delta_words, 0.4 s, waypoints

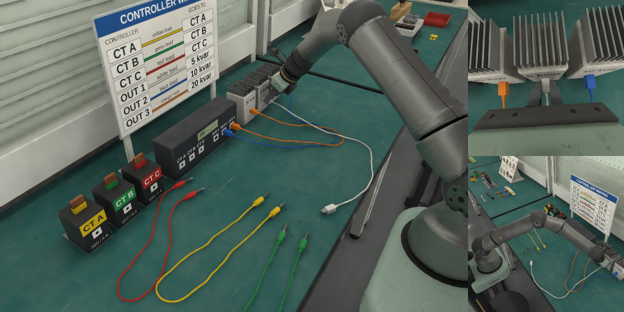R 123 626 1111, -44 85 30, 57 0 82, 15. Base. Camera 684, 0 62 78, 100 0 0

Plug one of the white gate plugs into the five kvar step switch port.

R right 1 tipaway 0 open 15 B500500500
